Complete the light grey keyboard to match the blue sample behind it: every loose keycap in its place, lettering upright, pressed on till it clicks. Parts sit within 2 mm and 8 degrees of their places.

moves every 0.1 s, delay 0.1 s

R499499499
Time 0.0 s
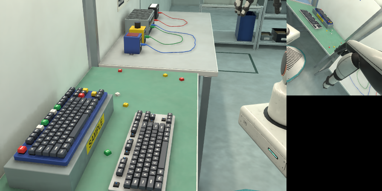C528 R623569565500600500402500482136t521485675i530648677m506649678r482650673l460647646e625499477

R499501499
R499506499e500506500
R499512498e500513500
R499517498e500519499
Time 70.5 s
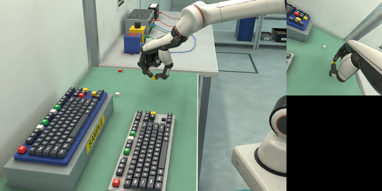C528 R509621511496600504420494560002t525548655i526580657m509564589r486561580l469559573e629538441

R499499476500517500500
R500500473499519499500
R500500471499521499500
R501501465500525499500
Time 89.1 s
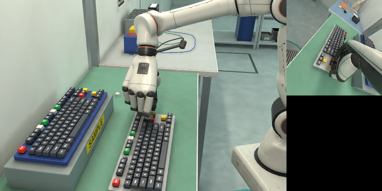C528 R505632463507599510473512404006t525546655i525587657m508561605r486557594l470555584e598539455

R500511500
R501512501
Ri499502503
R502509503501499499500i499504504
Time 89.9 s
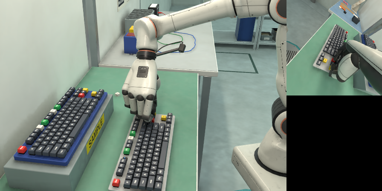C528 R504634462508599508473510404005t525547655i526585654m508561605r486557594l470555584e597540456

R501488502t500498500i498508505
R500486501i498506503
R495482508500503501500i500498499
R487476521499507501500i501496497
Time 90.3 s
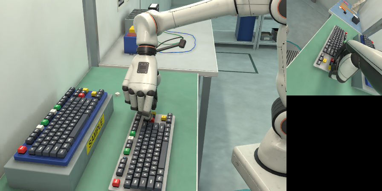C528 R504629464508599510473511404013t524544655i524594660m508561605r486557594l470555584e598539455

R479477533498510501500i501496497
R474485541497512502500
R471494546497514503500
R471499547497514503500
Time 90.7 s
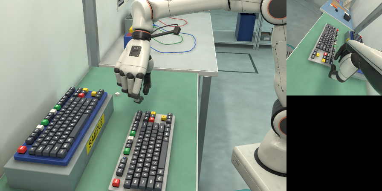C528 R495621479506600504458507410011t524544655i525590657m508561605r486557594l470555584e590542462

R471503547498514504500
R471506547498514504500
R472509544498513505500
R473512543499513505500
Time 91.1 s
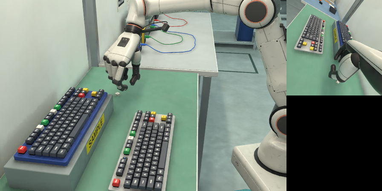C528 R482623499503600498440501420011t524544655i525590657m508561605r486557594l470555584e580549473

R477515538500512505500
R482517530500509504500
R487517521500507503500
R492515512501504503500
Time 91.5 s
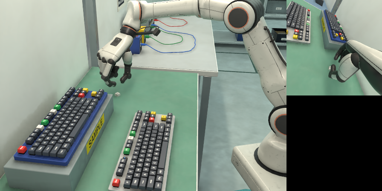C528 R472630514498600496428496430011t524544655i525590657m508561605r486557594l470555584e575555481

R497512506
R500507501
hold
R500499499
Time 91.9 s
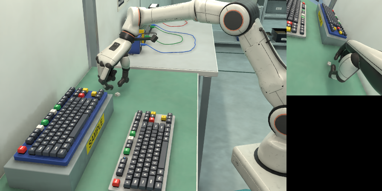C528 R471634516497600497427495432011t524544655i525590657m508561605r486557594l470555584e574555481

hold
R501500500500501500500
hold
R501499499
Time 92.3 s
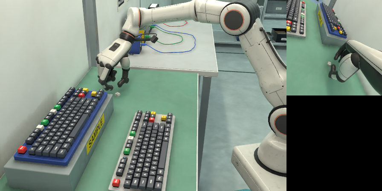C528 R471634516496600497426495433011t524544655i525590657m508561605r486557594l470555584e574555481

R502502497
R505507494
R506511494
R505511495
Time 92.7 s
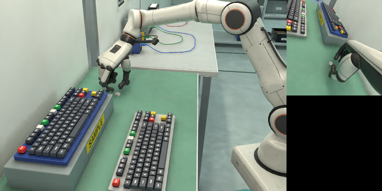C528 R472637515496600497426495433011t524544655i525590657m508561605r486557594l470555584e575554480

R503508497
R502504499
R501501500
hold
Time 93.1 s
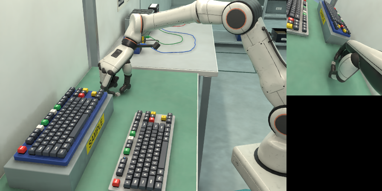C528 R473640514496600497426495433011t524544655i525590657m508561605r486557594l470555584e575554480

hold
R501499499t500501500i500497500
Rt500504500i501494500
hold
Rt500503500i501494500
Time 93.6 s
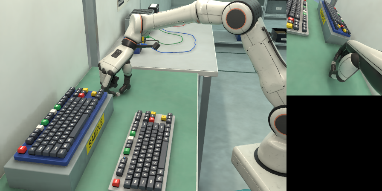C528 R473640514496600497426495433005t524547655i526586657m508561605r486557594l470555584e575554480

Rt500503500i500494500
Ri500494500
Rt500503499i500494499
Rt500500499i500498498
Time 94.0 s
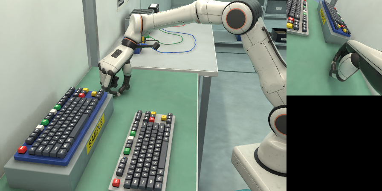C528 R473640514496600497426495433001t524549655i526581658m509561605r486557594l470555584e575554480

Rt500502498i501496497m500501499r500500499l500500499
Rt500505498i501495497m500500496r500500496l501501496
Rt501506497i501494497m500500495
R501497499m500500495r500500496l501501496
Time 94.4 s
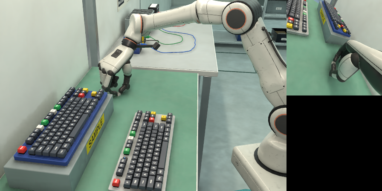C528 R473640514496600497426495433001t524548655i526580657m509561601r486557590l470556581e575554480

R501493499t501507497i501493497m500500496r500500496l501501497
R504483496500501500500m500500496r500501496l501501497
R508474490500503500500m500500496r500501496l500501497
R513466478500507500500m500500496r500501496l500501497
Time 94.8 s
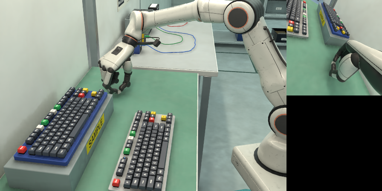C528 R474634512496600497425495434001t525548655i526580657m509562595r486557586l470558577e578551478

R519464467500510500500m500500496r500501496l500501497
R522467457500512500500m500501496r500501496l500501497
R522472452500514500500
R520478449500515500500m500502498r499502498
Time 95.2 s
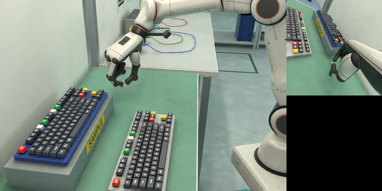C528 R482620495495600498414495449002t525548655i526580657m509563590r486558581l469559573e596540462

R519482446500515500500
R517487445500515500500
R513490446500515500500r500502499
R510494447499515500500
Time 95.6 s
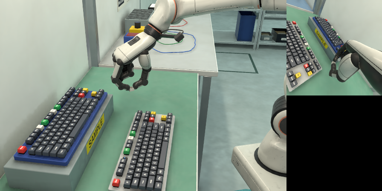C528 R488614472495600499404495471002t525548655i526580657m509564589r486560580l469559573e617537448

R508497449499514500500
R505499452500513500500
R503501455500512500500
R501504457499512500500
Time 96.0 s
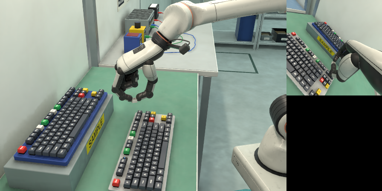C528 R490614450495600501401495491002t525548655i526580657m509564589r486561580l469559573e628538447

R500505459499512500500
R498507458499511500500
R496509458499511501500
R494513457499512501500
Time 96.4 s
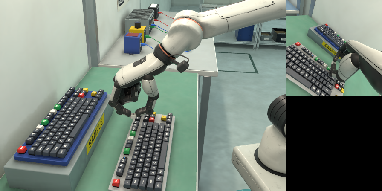C528 R489617432494600501401494508002t525548655i526580657m509564589r486561580l469559573e627538450

R493515458499511500500
R492517462499510500500
R492519468499509500500
R494518478499506500500
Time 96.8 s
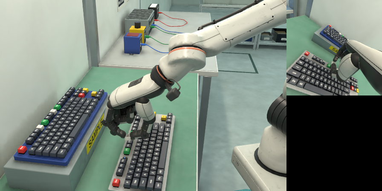C528 R485625415495600501403494524002t525548655i526580657m509564589r486561580l469559573e615537448

R496515488500503500500
R498509495
R500504498
R501501501499500501500
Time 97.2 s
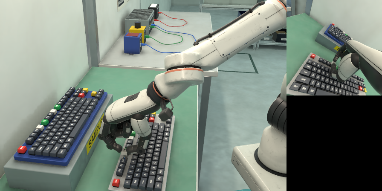C528 R484629411495600502404495527002t525548655i526580657m509564589r486561580l469559573e611537446

hold
hold
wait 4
R500499502
R500499502500501500500
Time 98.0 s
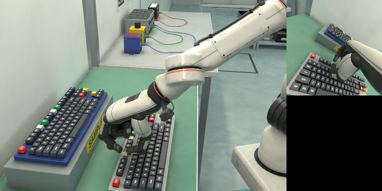C528 R484630411494600501404494527002t525548655i526580657m509564589r486561580l469559573e612537446

hold
hold
R501504500500499500500
R501508500500498500500
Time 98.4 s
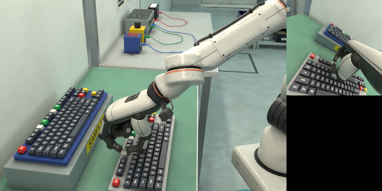C528 R484630411494600501404494528002t525548655i526580657m509564589r486561580l469559573e612537446

R500508501
R500505501
R500502500500500500500
hold
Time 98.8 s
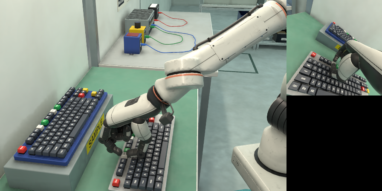C528 R484633411494600501404494526002t525548655i526580657m509564589r486561580l469559573e611537446

hold
R501499501
Rt500505498i501495498
Rt500502499i500498499
Rt500499500i500501500
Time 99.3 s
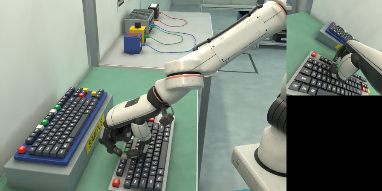C528 R484633411494600502404494526002t524548655i526580657m509564589r486561580l469559573e611537446

Rt500498500i500502500
Rt500497500i500503500
Rt500496500i499507500m500499506r500497504l500499502
R501499501t500499500i499505499m500499508r500496505l501497508
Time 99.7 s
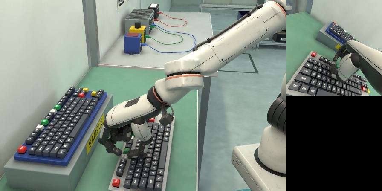C528 R484633411494600502404494526007t524545655i525584657m509563591r486560581l469559573e611537446

R505496502498500496500t500501500m500500508r500498508l500499506
R508493502495500492500m500500504r500499505l500499503
R510493502493500490500m500500503r500500503l500500502
R510497502494500490500m500500503r500500503l501500502
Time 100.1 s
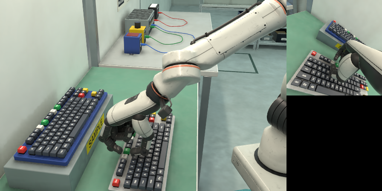C528 R487631412504600496404505526008t525546655i525587657m509563599r486557588l469556580e611537446

R506498501496500494500m500500503r500500503l501500502
Rm500500503r500500503l500500502
Rm500500503r500500503l500500502
Rm500500503
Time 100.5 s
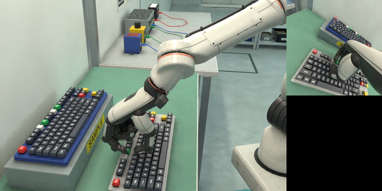C528 R489631411509599492404511526008t525546655i525587657m509562603r486557592l469557583e611537446

R501501500l501499501
R501505500m500500502r500500501l501499501
R501509500l501499501
R500511501
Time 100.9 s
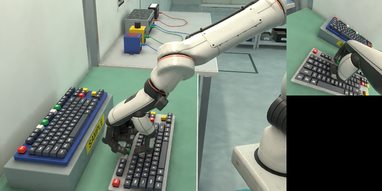C528 R489633411509599492404511526007t525546655i525587656m509562605r486557594l470555584e610537446

R501512501
R502511500
Ri499502504
Ri499503504
